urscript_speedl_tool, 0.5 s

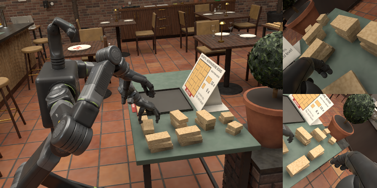R -50 434 948, 0 100 0, 85 0 52, 96, tips 15 -12 123, 21 106 124, 4 106 125, -13 107 122, -28 104 102. L -9 711 1234, 0 100 0, -100 0 -5, 74, tips 15 -2 124, 24 -91 126, 6 -91 125, -10 -40 66, -22 -39 59. Base. Camera 783, -3 41 91, 100 7 0

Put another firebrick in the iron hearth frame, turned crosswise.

speedl(in_tool([0.000, 0.000, 0.000, 0.00, 0.00, 0.00]), a=5) # right
rq_move(0) # right
set_thumb([0.000, 0.000, 0.000]) # right
set_index([0.000, 0.000, 0.000]) # right
set_middle([0.000, 0.000, 0.000]) # right
set_ring([0.000, 0.000, 0.000]) # right
set_little([0.000, 0.000, 0.000]) # right
speedl(in_tool([0.001, 0.006, 0.042, 0.01, 0.01, 0.02]), a=5) # left
rq_move(150) # left
set_thumb([0.001, -0.027, -0.001]) # left
set_index([-0.001, 0.022, -0.001]) # left
set_middle([0.000, 0.024, -0.001]) # left
set_ring([0.000, 0.000, 0.000]) # left
set_little([0.000, 0.000, 0.000]) # left
set_base([0.000, 0.000, 0.000])
